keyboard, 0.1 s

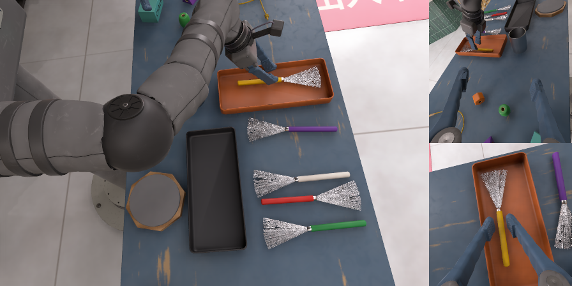R 83 635 447, 51 86 2, 2 0 -100, 24. L -187 520 649, 48 56 -68, -86 44 -25, 124. Camera 1484, -10 93 37, 99 11 0

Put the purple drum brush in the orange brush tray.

R> d8 r9 s15 e1 z8
